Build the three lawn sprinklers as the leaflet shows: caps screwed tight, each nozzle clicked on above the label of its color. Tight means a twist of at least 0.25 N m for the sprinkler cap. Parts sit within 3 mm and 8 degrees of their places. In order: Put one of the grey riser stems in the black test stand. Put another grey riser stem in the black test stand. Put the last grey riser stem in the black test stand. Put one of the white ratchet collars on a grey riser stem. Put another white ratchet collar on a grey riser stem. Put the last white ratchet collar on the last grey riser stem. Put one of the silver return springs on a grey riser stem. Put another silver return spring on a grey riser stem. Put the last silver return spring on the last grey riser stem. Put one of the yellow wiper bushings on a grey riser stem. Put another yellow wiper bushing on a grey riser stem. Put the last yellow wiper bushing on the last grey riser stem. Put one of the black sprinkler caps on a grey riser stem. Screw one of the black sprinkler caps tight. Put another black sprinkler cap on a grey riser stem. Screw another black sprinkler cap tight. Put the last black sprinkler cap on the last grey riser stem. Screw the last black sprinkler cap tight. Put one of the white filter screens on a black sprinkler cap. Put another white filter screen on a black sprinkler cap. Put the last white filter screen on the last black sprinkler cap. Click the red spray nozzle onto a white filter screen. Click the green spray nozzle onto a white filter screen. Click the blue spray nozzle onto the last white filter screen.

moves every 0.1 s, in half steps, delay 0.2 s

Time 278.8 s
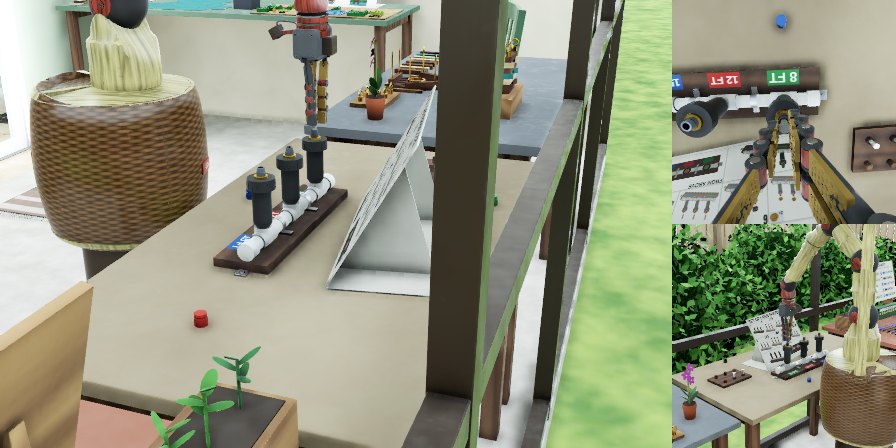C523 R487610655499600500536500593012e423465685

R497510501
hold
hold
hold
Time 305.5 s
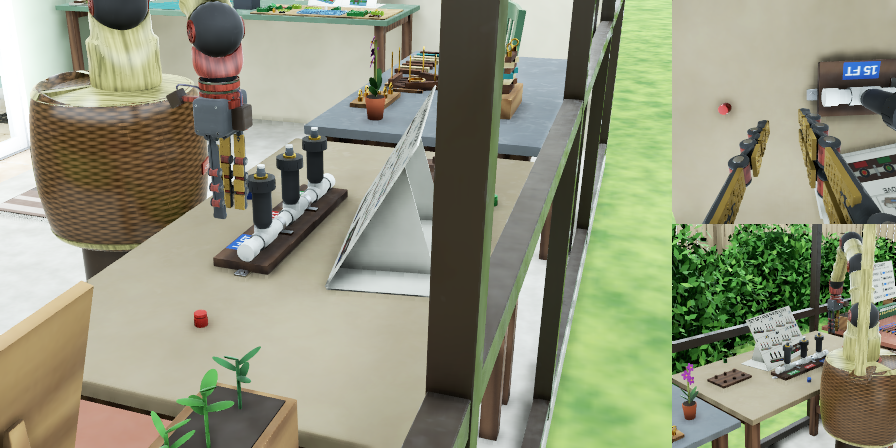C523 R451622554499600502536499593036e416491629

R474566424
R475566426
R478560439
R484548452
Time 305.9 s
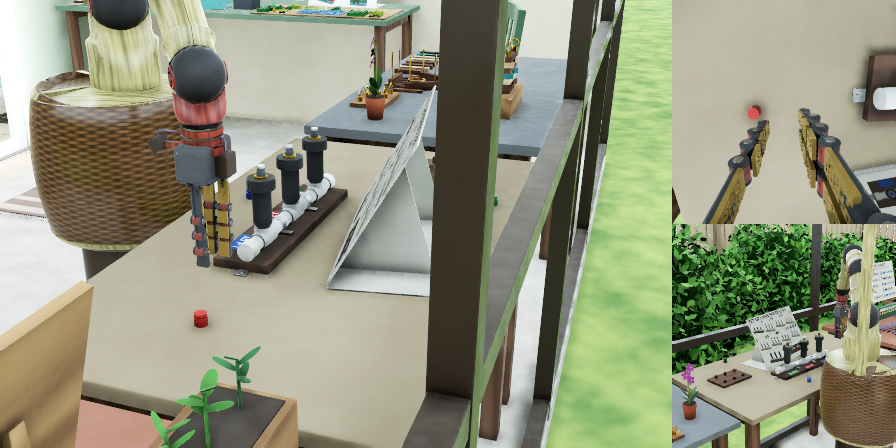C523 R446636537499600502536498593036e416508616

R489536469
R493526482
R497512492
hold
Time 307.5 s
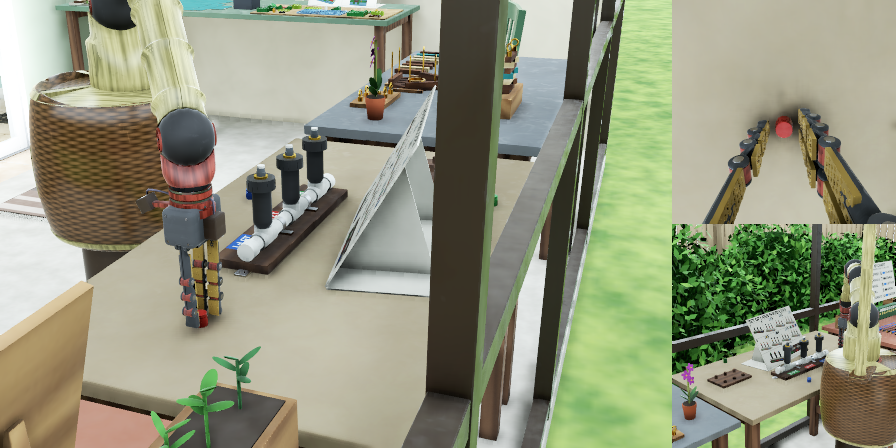C523 R443654529499600501536500593036e416523609

R499502502
R499500502500500500474
hold
hold
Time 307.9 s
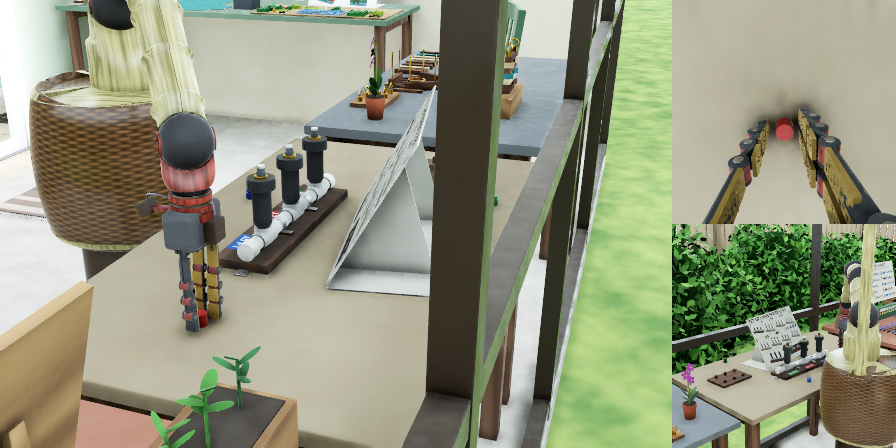C523 R444654528499600501536500593036e416524608

hold
hold
hold
hold
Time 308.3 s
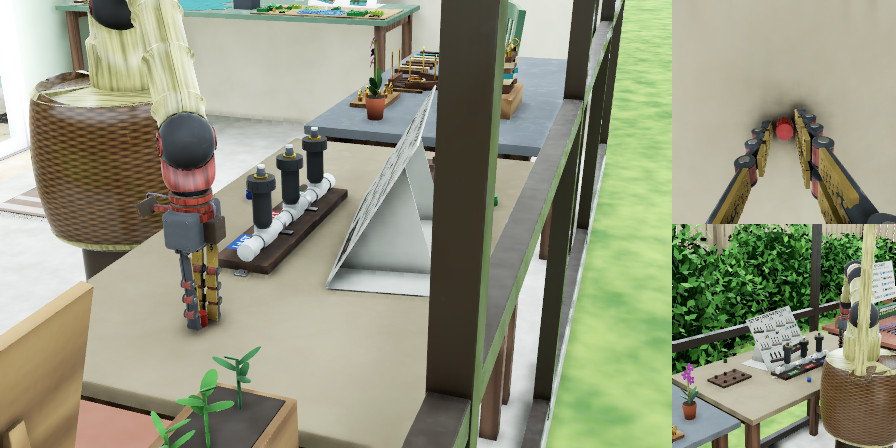C523 R444654528499600501536500593019e416524608

hold
hold
hold
hold
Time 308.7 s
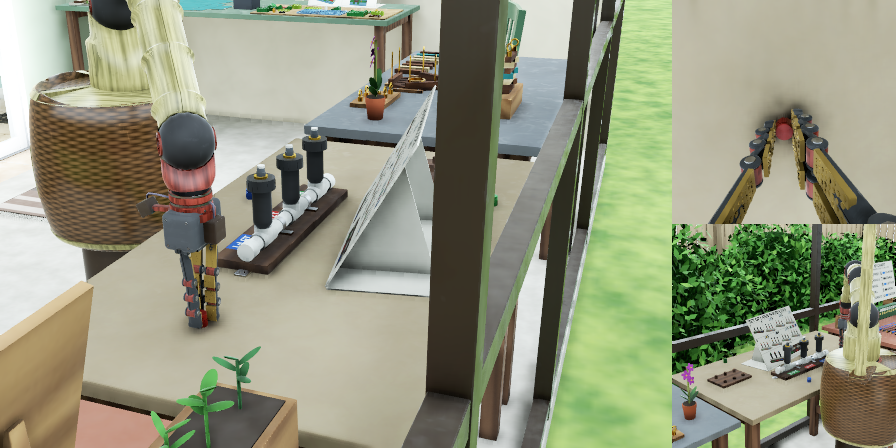C523 R444654528499600501536500593018e416524608

hold
R499486506
R504472510
R517458522
R530452537
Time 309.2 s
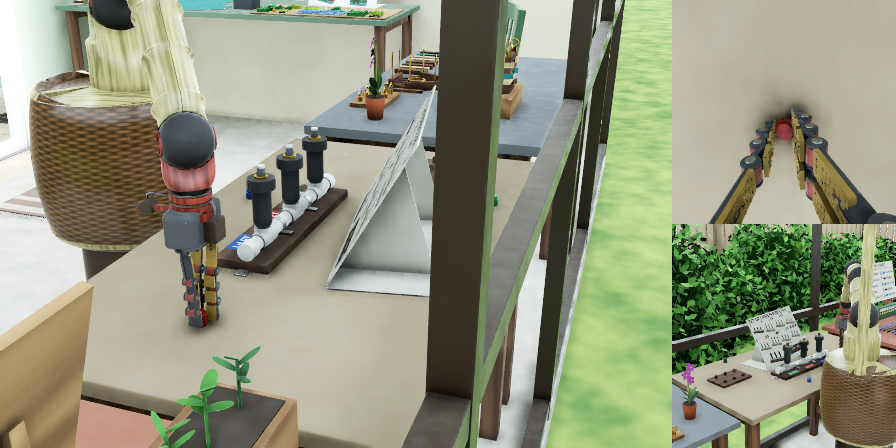C523 R444652529499600501536500593018e416521609

R543446553
R551442563
R553442568
R552444572
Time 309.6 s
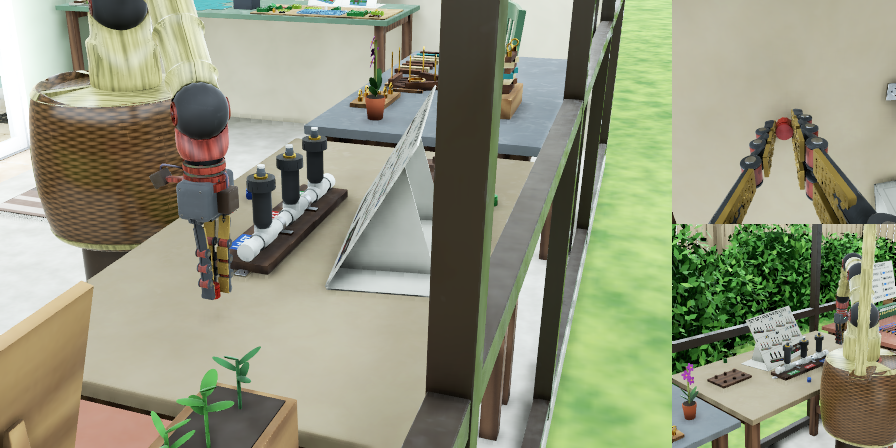C523 R451642537499600500536500593018e419509617

R550446576
R549446578
R546446581
R541448583
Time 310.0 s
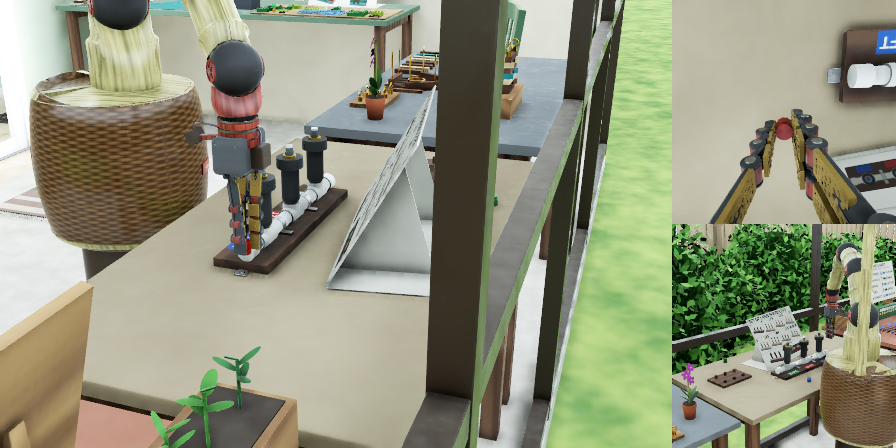C523 R464628555499600500536501593018e424496629

R536448585
R532450588
R527452590
R521452594
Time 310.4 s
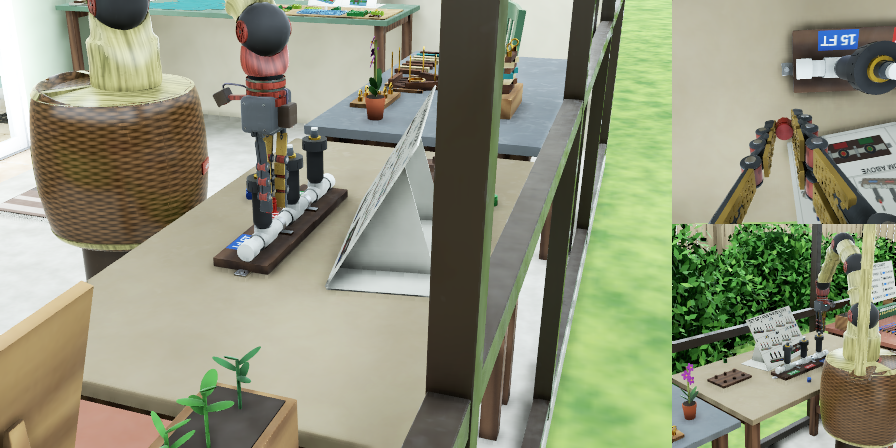C523 R473617573499600500536501593018e425485642

R514454595
R509456597
R505460600
R501462600
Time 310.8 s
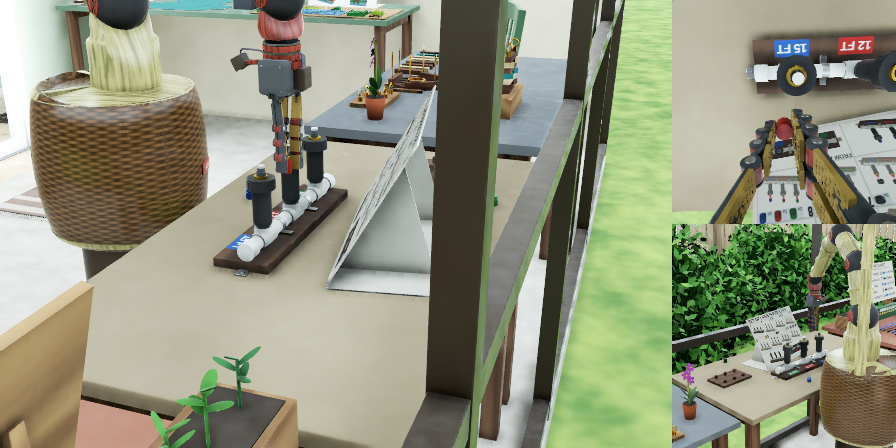C523 R476607592499600500536501593018e423474656

R496468601
R494474600
R493488588
R494500571
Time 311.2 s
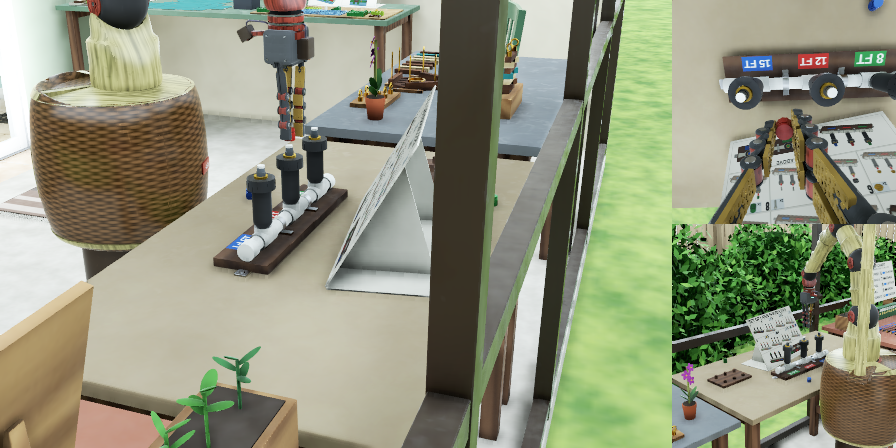C523 R477600611499600499536501593018e418465670

R494514545
R497520523
R499516508
hold
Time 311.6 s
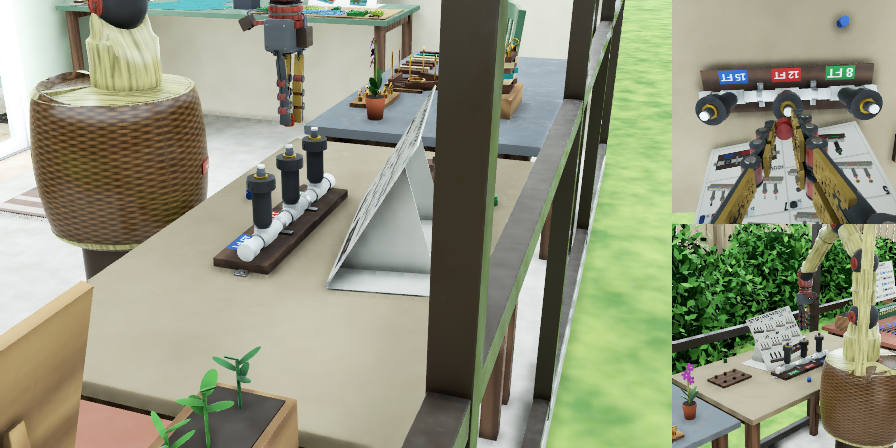C523 R475601624499600500536500593018e416464675

hold
hold
R497512503
R497522503
R497528503
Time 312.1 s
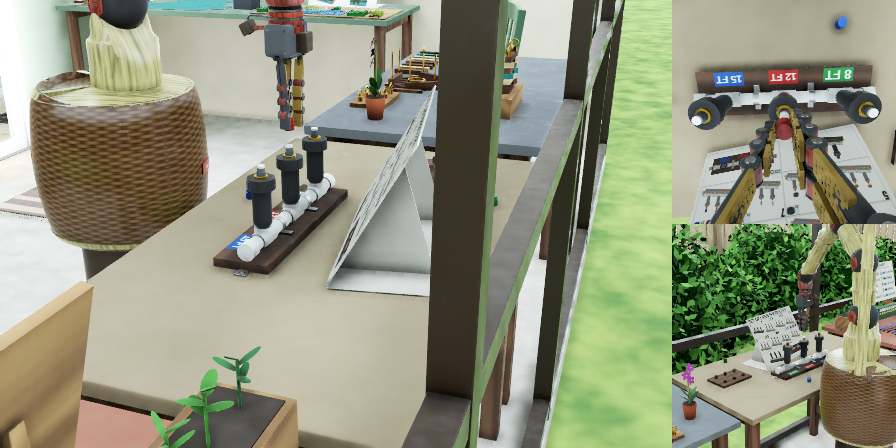C523 R476603625499600500536500593018e417464675

R497526501
R497522501
R499516502
R499510502
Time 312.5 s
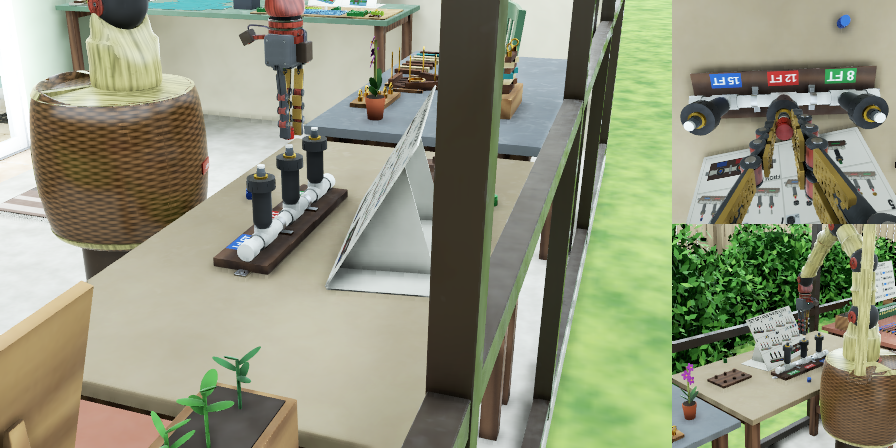C523 R475608625499600501536500593018e419466673

R499506502
R497504501
R497504501
R497504501
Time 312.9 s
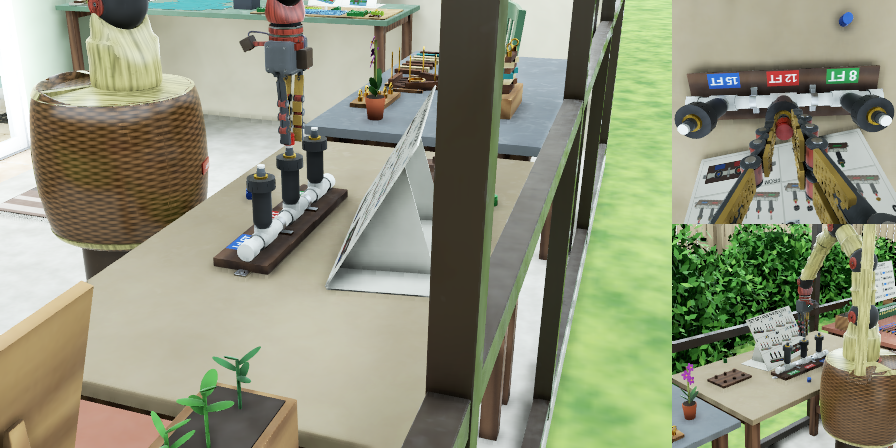C523 R476610625499600500536500593018e420467672

hold
R499504502
R499506502
hold
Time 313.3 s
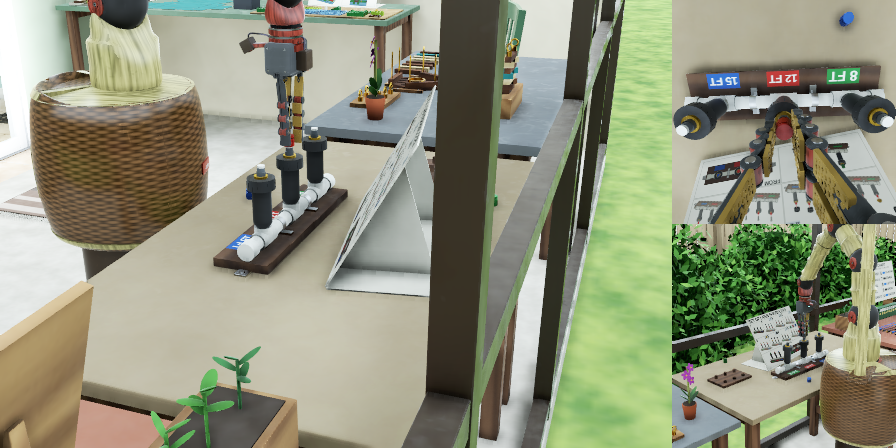C523 R475610625499600500536500593018e420467672

hold
hold
R497504501
R497508501
R497512501
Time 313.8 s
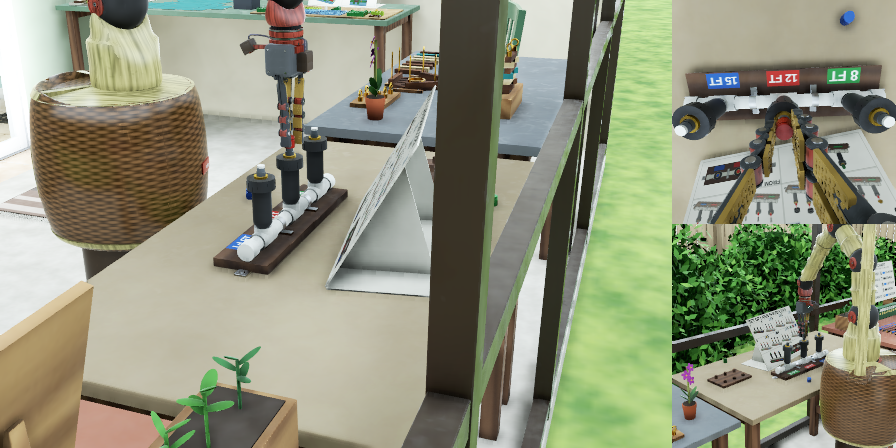C523 R476611625499600500536500593018e420467672

R497514501
R497518501
R497520501
R497520503
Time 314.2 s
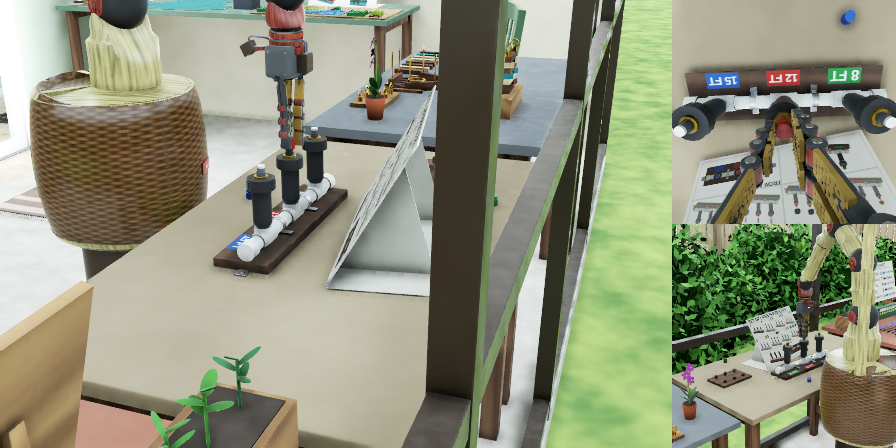C523 R476612624499600500536500593018e421468671

R497516503
R497516503
hold
hold
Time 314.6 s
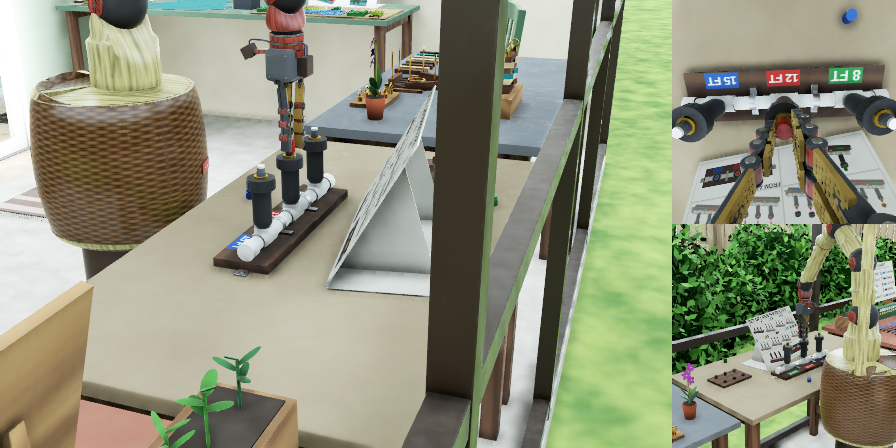C523 R476613624499600500536500593018e421468671

R497510503
R497504503
R497500503
R497496503
R497496501
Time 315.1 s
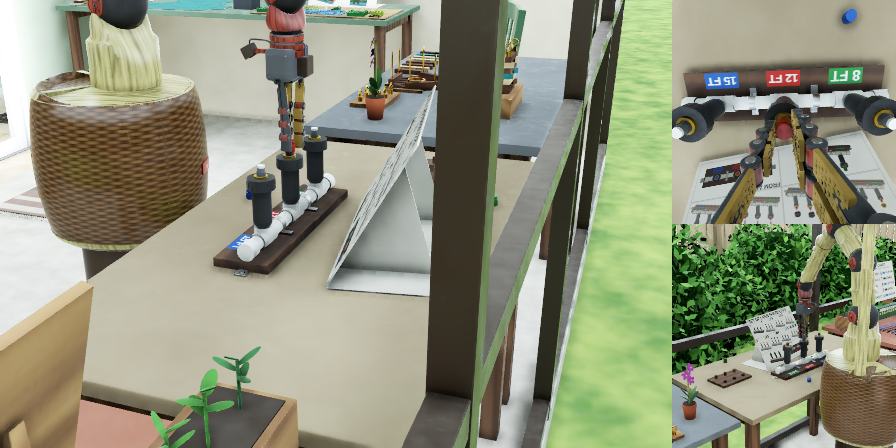C523 R476613625499600500536500593018e421468671

hold
hold
R497498501500498500515
hold
hold
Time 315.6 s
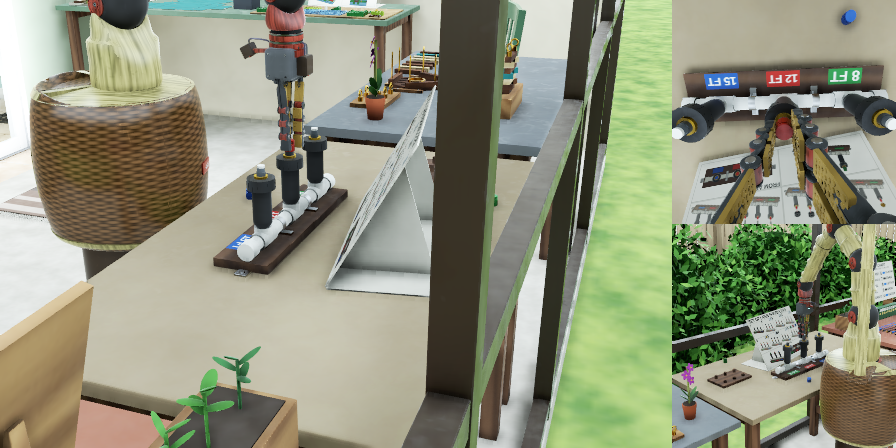C523 R476612625499600501536500593018e421468671

hold
hold
hold
R499492502
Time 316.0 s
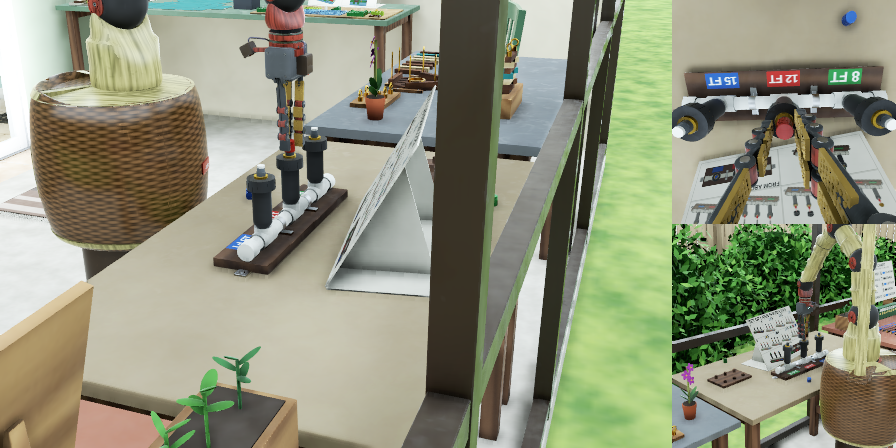C523 R475612625499600501535500594033e421468671

R499478502
R507464505
R521454511
R549456523500502500503
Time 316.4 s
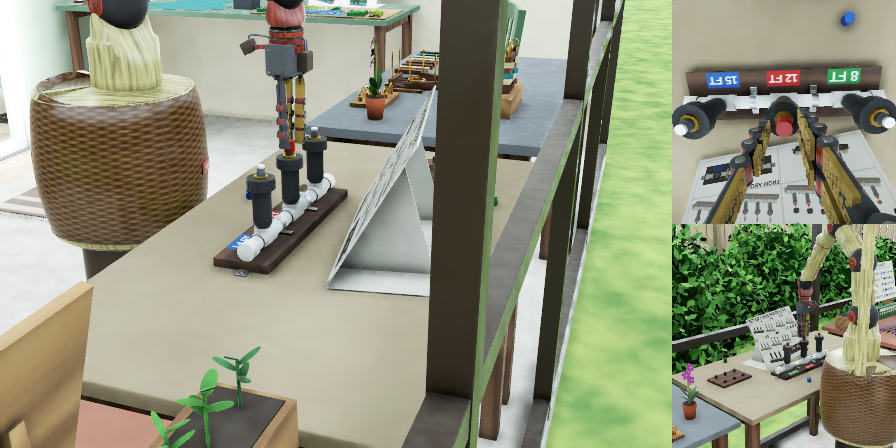C523 R476609625499600501535500594033e419466673

R574470540500504500500
R587488557500506500500
R587500566501506498500
R580506571501508498500
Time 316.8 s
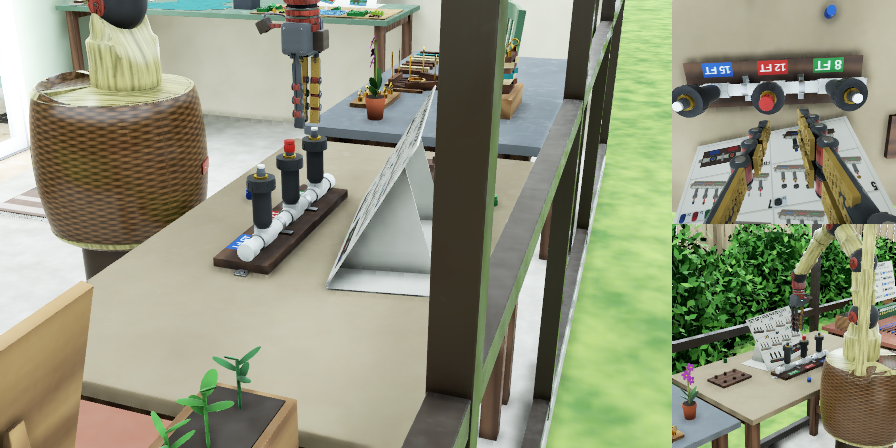C523 R488601631499600500537501593036e424466677

R576510576501508498500
R575514580501508498500
R572518581501510498500
R569520582501510498500
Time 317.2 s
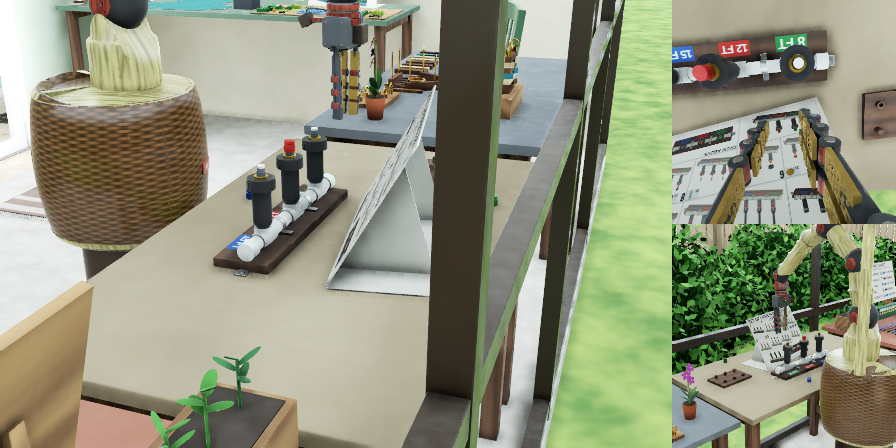C523 R508603648498600500543501590036e434469682

R569522582501510498500
R573524579503510499500
R575528573503512499500
R583532561502512496500
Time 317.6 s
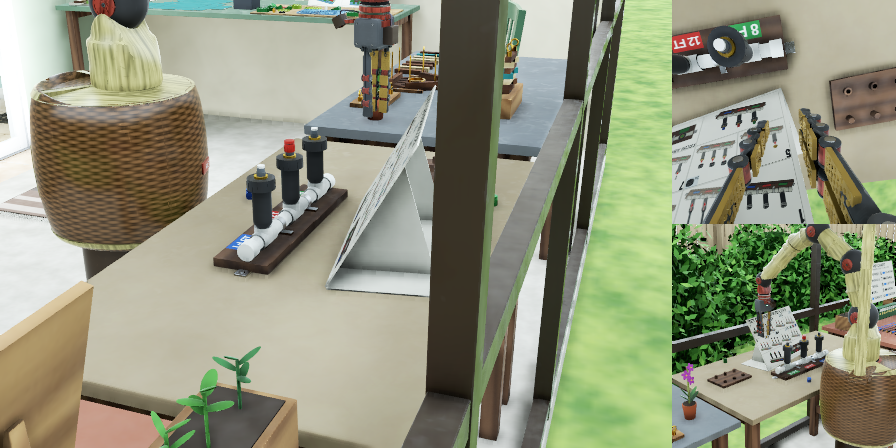C523 R524607666498600499550502587036e445475688

R588538548502512496500
R592542529501510498500
R595544506501510498500
R597546483501512498500
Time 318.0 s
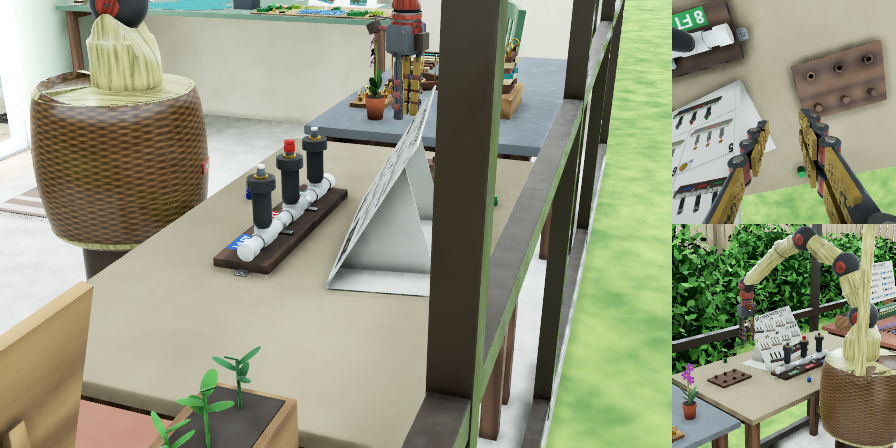C523 R543614676498600499557502582036e459486692

R591548465502512496500
R586550452502510496500
R582550441499510497500
R575554436499510497500
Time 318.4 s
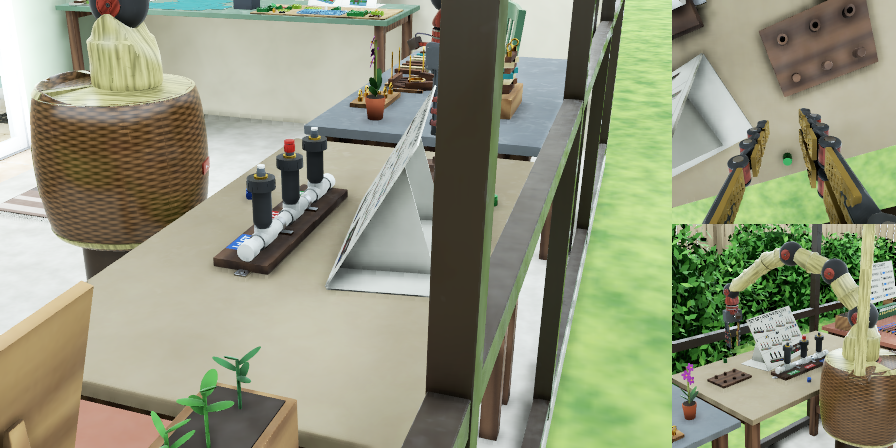C523 R561623672498600500563501578036e474505688

R571560435499510497500
R559562443500508496500
R541562455500508496500
R523554471499508497500
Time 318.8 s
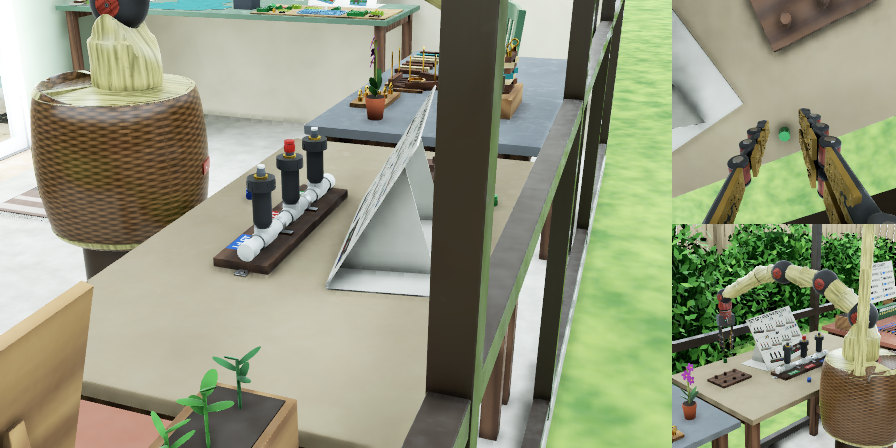C523 R579636658498600500569501573036e485530681

R512542483499506497500
R503526493499504497500
hold
R496502498
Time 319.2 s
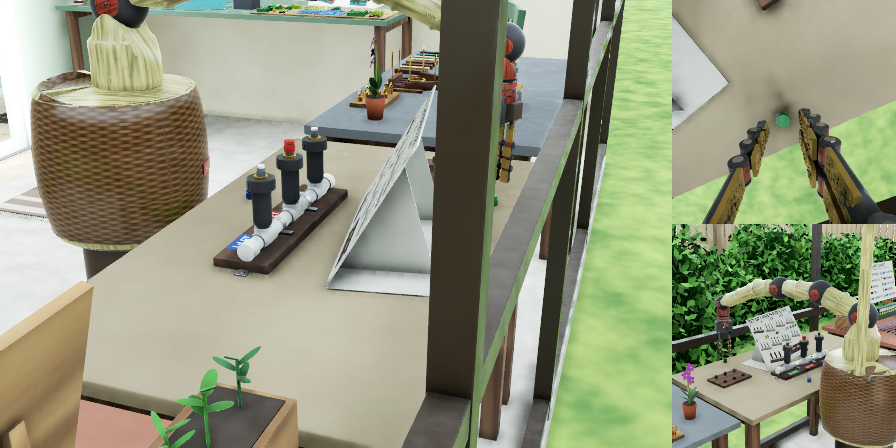C523 R583645655498600500572501570036e487542679

hold
hold
hold
hold
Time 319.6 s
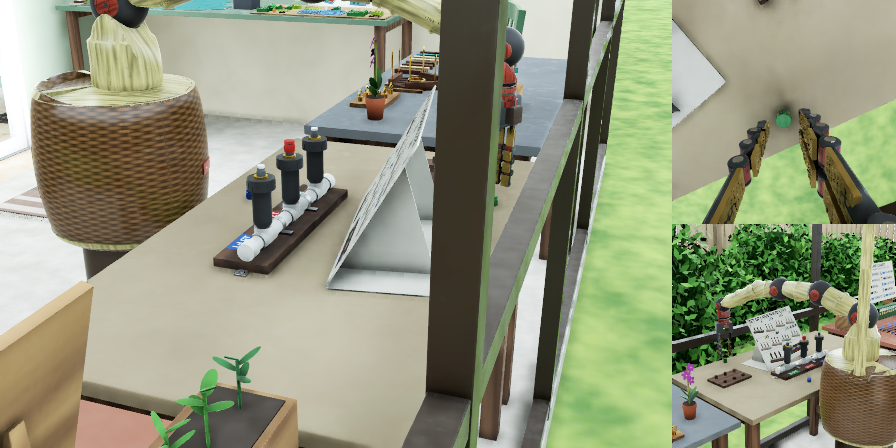C523 R583645654499600500572501569036e487541679

R496500498
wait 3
R497510501
R497520501
R497528501
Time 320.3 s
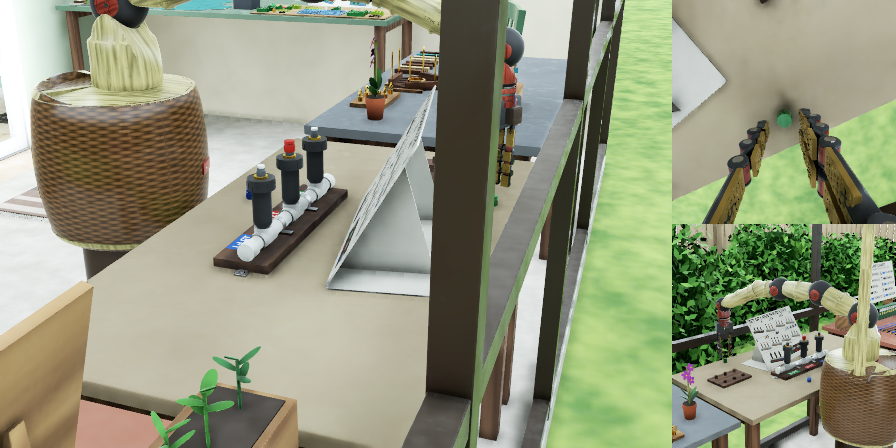C523 R583645654499600500572501569036e487542679

R498526499
R496526500
R497522501
R497518501
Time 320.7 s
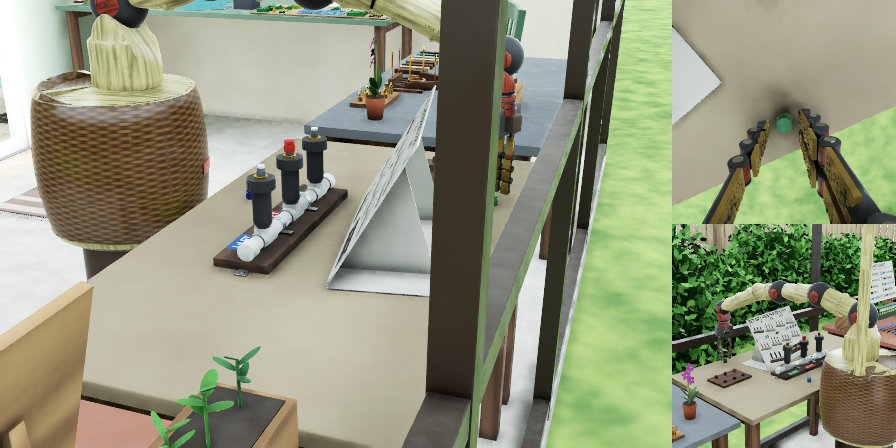C523 R583651654499600500572501569036e488546678

R497512501
R496506500
hold
hold
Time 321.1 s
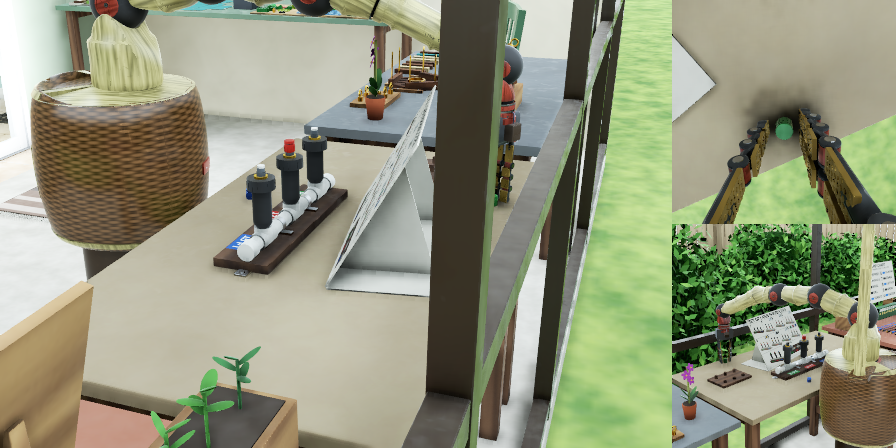C523 R583654654499600500572501569036e488548678

R498500499500500500474
hold
hold
hold
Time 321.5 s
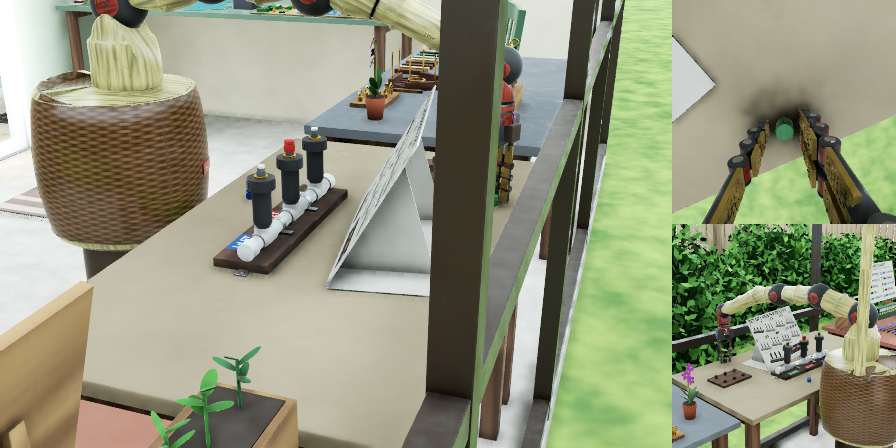C523 R583654654499600500572501569036e488549678

hold
hold
hold
hold
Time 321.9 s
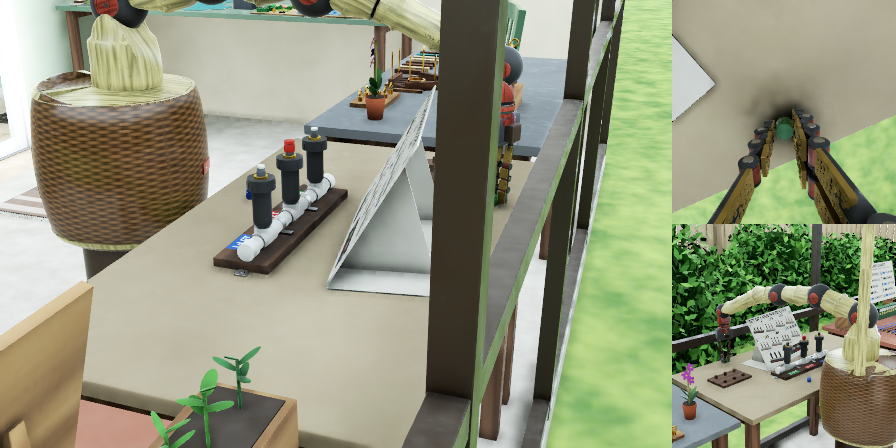C523 R583654654499600500572501569019e488548678

hold
hold
hold
hold
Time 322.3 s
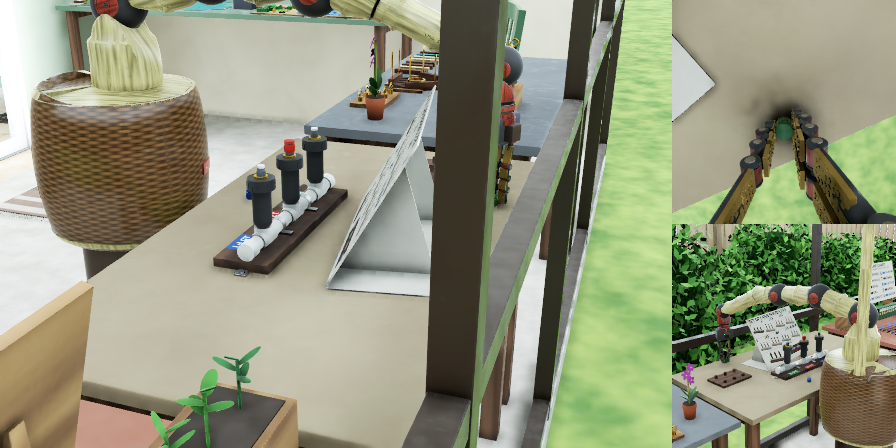C523 R583654654499600500572501569018e488548678

R497484503
R494468508
R490454524500498500500
R482450542500494500500
R474442561500492500500
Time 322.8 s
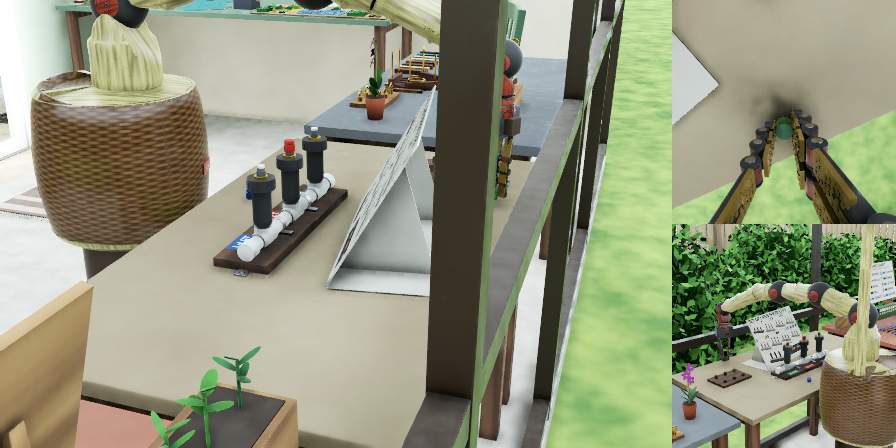C523 R582649656499600500572501570018e487541680

R462438573500492500500
R447436569501492503500
R434434557501492503500
R423436539501490503500
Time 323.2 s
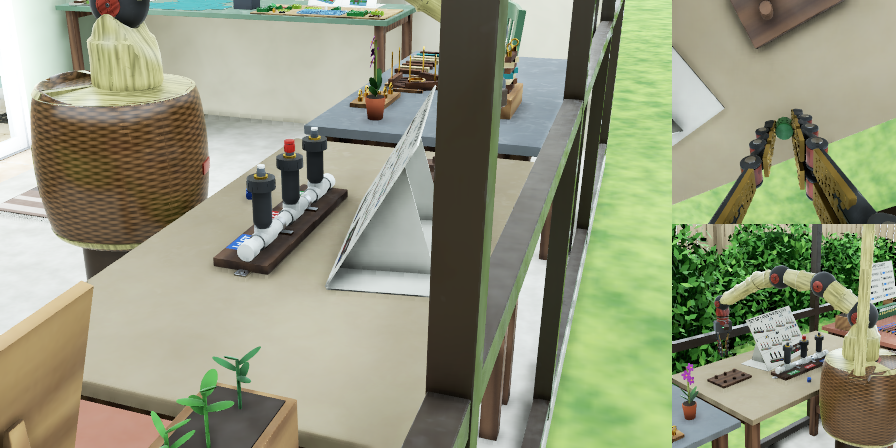C523 R573634672500600499567501575018e482520687

R413440526501490503500
R408446513501490503500
R403450502501488503500
R400454490501488503500
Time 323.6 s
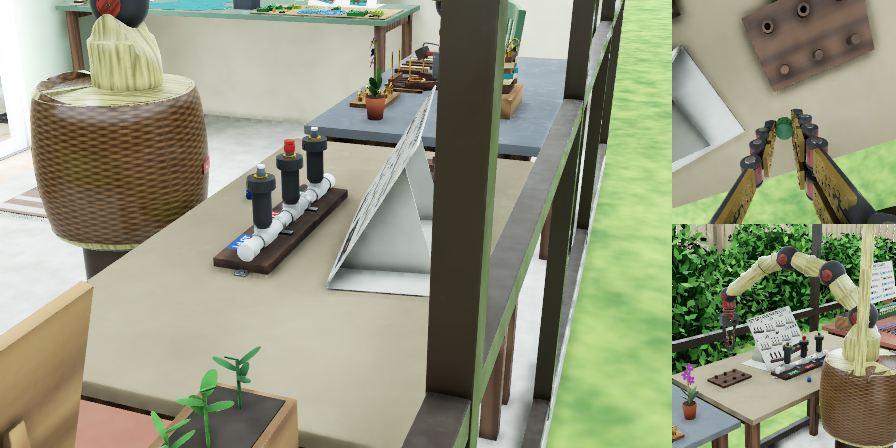C523 R554621677500600499561500579018e469497691

R399458481501488503500
R400462475501488503500
R400464468501488503500
R402468465501488503500
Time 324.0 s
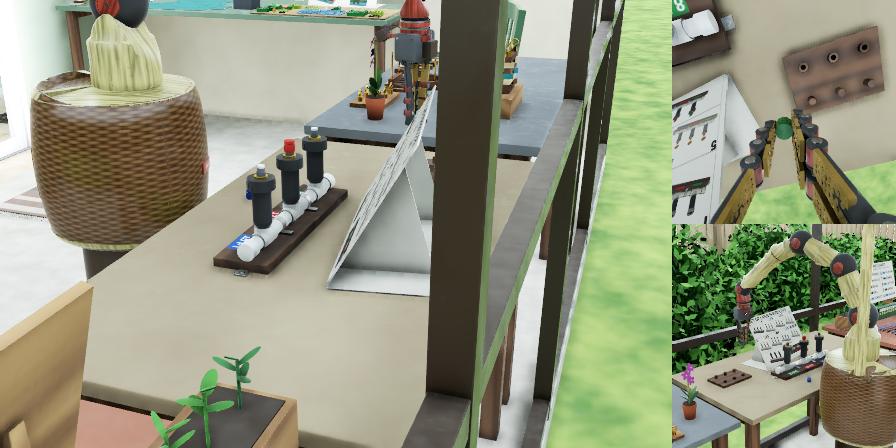C523 R536613674500600500554500584018e453481690

R401470462498488504500
R400474459498488504500
R401474458499490502500
R401478458499490502500
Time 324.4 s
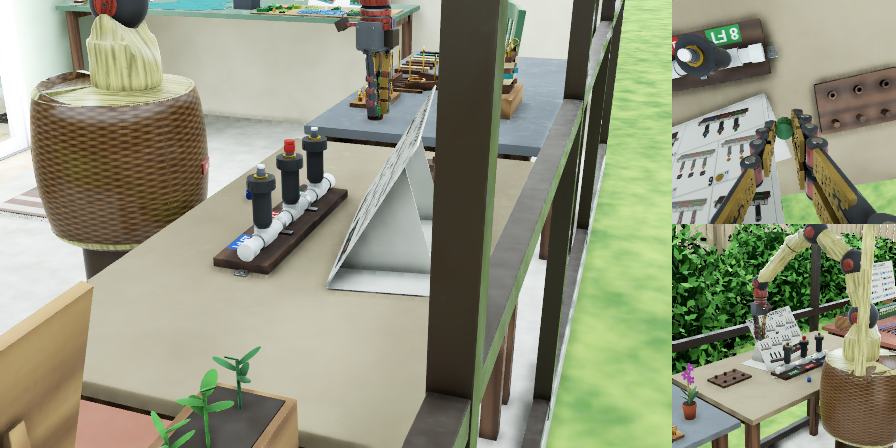C523 R512606665500600500546500589018e437470689

R403480457499490502500
R414488463500490504500
R431492468499492502500
R453498478499494502500
